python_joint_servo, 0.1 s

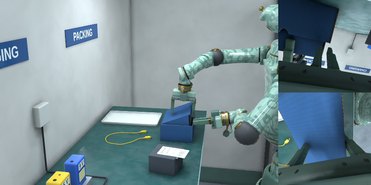R joints 96 5 -97 72 115 -96 6, 539 14 114, 7 1 -100, -100 -2 -7, 91. L joints 51 34 -95 124 -3 -114 131, 465 108 107, 99 1 -17, -1 100 0, 13. Torso joints 302. Base. Camera 379 1656 670, 22 -94 -26, -97 -22 -2
right.servo_j([1.674, 0.085, -1.697, 1.258, 2.007, -1.673, 0.102])
right.gripper.move(0.091)
left.servo_j([0.896, 0.598, -1.663, 2.172, -0.049, -1.998, 2.291])
left.gripper.move(0.013)
torso.move(0.302)
base.move(0.000, 0.000, 0.000)

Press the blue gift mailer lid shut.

right.servo_j([1.670, 0.096, -1.711, 1.304, 1.991, -1.663, 0.136])
right.gripper.move(0.110)
left.servo_j([0.913, 0.649, -1.691, 2.206, -0.060, -1.994, 2.246])
left.gripper.move(0.036)
